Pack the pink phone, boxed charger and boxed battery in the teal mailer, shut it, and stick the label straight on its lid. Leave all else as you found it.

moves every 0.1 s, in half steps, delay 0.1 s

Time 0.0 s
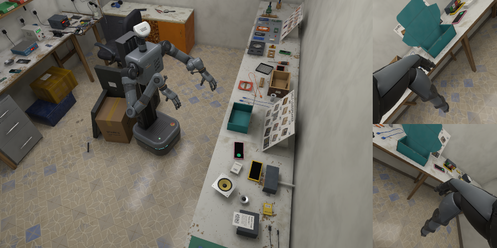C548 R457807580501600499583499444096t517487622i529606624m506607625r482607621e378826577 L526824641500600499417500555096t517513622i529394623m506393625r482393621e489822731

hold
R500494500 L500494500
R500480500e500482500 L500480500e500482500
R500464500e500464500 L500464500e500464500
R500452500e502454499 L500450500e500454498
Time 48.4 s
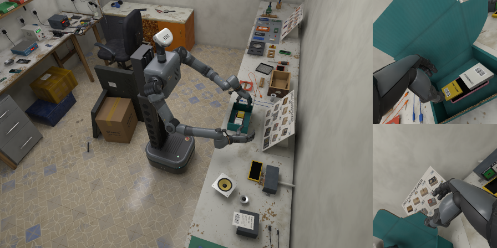C548 R588813517559500581581500441062t517508624i527586625m506585625r484585621e457817530 L592824588499600496405501532055t517489624i527417625m506417625r484417621e526807670

Rt500504500i500496500m500495500r500495500 L513486561459494508500t500496500i500505500m500505500r500505500
R501500502t500504500i500496500m500495500r500495500 L515482570454492509500t500497500i500505500m500505500r500505500
Rt500504500i500496500m500495500r500495500 L517482570454492509500t500496500i500505500m500505500r500505500
Rt500504500i500495500m500495500r500495500 L517482572452492509500t500496500i500505500m500505500r500505500
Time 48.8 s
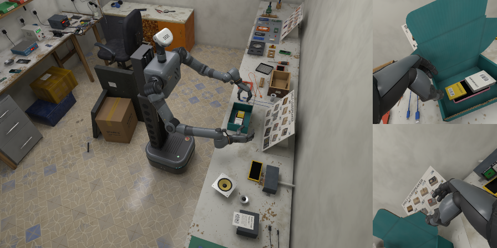C548 R589813517559500581581500441051t517512624i527581625m506579625r485579621e457816530 L595821601495594466404504526044t517484624i526423625m506423625r485423621e518812683

R500502502t500504500i500495500m500495500r500495500 L517484572452492509500t500496500i500505500m500505500r500505500
Rt500504500i500495500m500495500r500495500 L517484570452492509500t500496500i499505500m500505500r500506500
Rt500504500i499494500m500495500r500495500 L520486567452492509500t500496500i499505500m500505500r500506500
Rt500504500i499494500m500495500r500495500 L524488560452492509500t500495500i499505500m500505500r501506500
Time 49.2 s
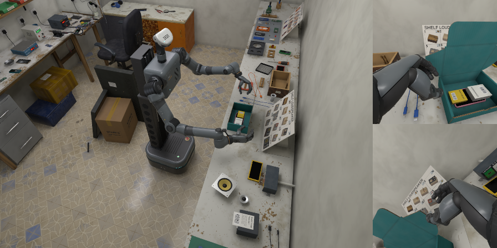C548 R589813518559500581581500441041t517517624i526575625m506573625r485573621e458817531 L598817615492576435402506519033t517480624i526429625m506429625r485430621e507817692

Rt500504500i499494500m500495500r500495500 L529490549452492509500t499495500i499506500m500505500r501506500
R500502500t500504500i499494500m500495500r500495500 L537494534452492509500t499495500i499506500m500505500r501506500
Rt500505500i499493500m500495500r500495500 L543498519452492509500t500495500i499506500m500505500r501506500
Rt500505500i499493500m500495500r500495500 L550500505452492509500t500495500i499506500m500505500r501506500
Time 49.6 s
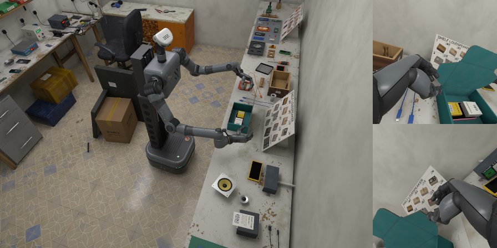C548 R588813518559500581581500441029t517521624i525568625m506567625r486567621e457817531 L605814623493548412401506511021t517474624i525436625m506436625r486437621e502820693

R502500500t500505500i499493500m500495500r500495500 L555504493452492509500t500494500i499506500m500505500r501506500
R501502502t500505500i499493500m500495500r500495500 L559504486454492509500t500494500i499506500m500505500r501506500
Rt500505500i499493500m500495500r500495500 L556506481459492508500t500494500i499506500m500505500r501506500
R500500500500502500500t500505500i499493500m500495500r500495500 L546504483467494506500t500494500i499506500m500506500r500505499
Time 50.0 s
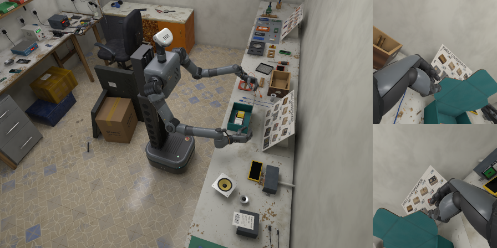C548 R589813518559500580580500441016t517527624i525559625m506561625r486561621e458817531 L618813622496514401400502504008t517467624i524443625m506442625r487445621e506821684

R500500500t500506500i499493499m500494500r500495500 L532502488476496504500t500494500m500506500
Rt500506500m500494500r500495500 L516500494t500494499i500503499
Rt500506500m500494500r500495500 Lt500498499i500502499m500501499
Rt500506500r500496500 Lt501489496i499507497m500503498
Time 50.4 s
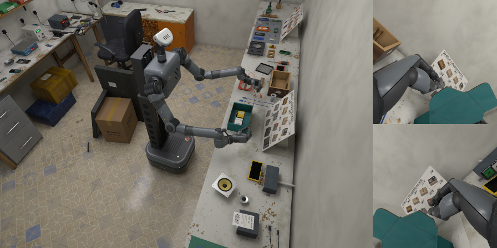C548 R589814518560500580580500440002t517534624i524551625m506554625r487555621e457817531 L624813620498500400400500502000t517461624i524448625m506448625r487448621e511819677

Rt500506500 Lt503476490i499514494m500507497
Rt500506499 Lt504472487i499516492m500508496
Rt501510496i500495498m500497498 Lt503482493i499512495m500505498
Rt502522490i499487494m500494496 Lt502492496i499507497m500502499
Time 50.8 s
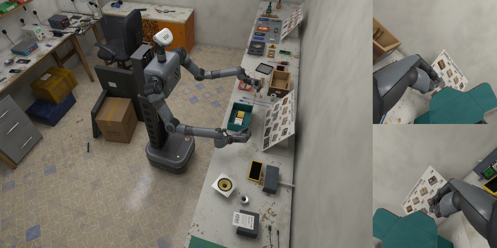C548 R589814518560500580580500440000t517540623i524552625m506550625r487552621e457817531 L623814620498500400400500502000t516456622i524449624m506450624r487448621e510819677

R500498502t503522490i499486494m500494496 Lt501500499i500502499m500499500
R503498513500498500500t502513495i499491496m500497498 L492502490498498500500t501502500i500501500
R507496529500496500500t501504499i500496499m500499500 L485504478498496500500
R510496535500496500500t500499500i500499500m500501501 L484504473500496500500
R509496529500496500500 L488500481
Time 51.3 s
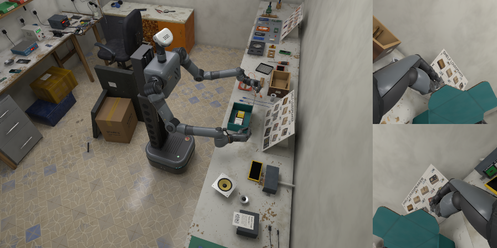C548 R590813521559500581581500441000t516542623i524551625m506550624r487552621e458817532 L622814617500500400400500500000t516460622i524448625m506449624r487448621e508821676

R507498522 L489500485
R504498517 L491500487t500498499
R500500516 L488500489
R496500517t501505498i500495498m500497499r500496500 L484500490t501496499i500505498m500501500r500504500
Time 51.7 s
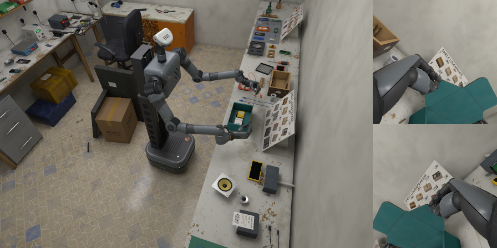C548 R591813526558500582582500442000t516540623i524552625m506550624r487552621e458818533 L620814614501500400400500499000t516460622i524448625m506449624r487448621e506822675

R490498522 L478500488i499506498
R487498526t501505499 L474500487t501496499
R485498527i500495499m500497500 L470500486501500502500t501495499r500501500
R481500526e475512502 L470500488503498503500
